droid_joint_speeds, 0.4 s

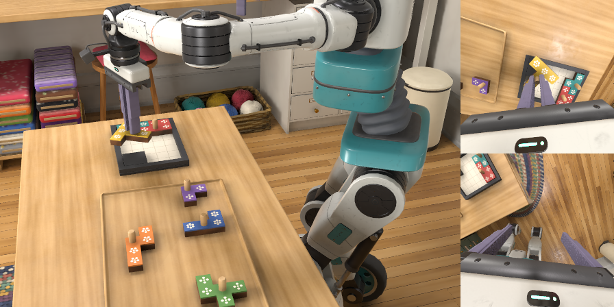R joints 118 33 -89 112 -62 96 -100, 358 -104 291, 0 0 -100, 0 -100 0, 128. L joints 96 50 -103 87 95 -83 92, 514 313 103, -1 0 -100, 84 -55 -1, 13. Torso joints 337. Base. Camera -88 1368 767, 27 -80 -53, -95 -32 0

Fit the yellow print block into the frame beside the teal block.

[0.01, 0.00, 0.00, -0.01, 0.01, 0.01, 0.00, 0.00, -0.04, -0.50, -0.01, -0.35, 0.08, 0.04, 1.17, 1.00, -0.003, 0.000, 0.000, 0.000]
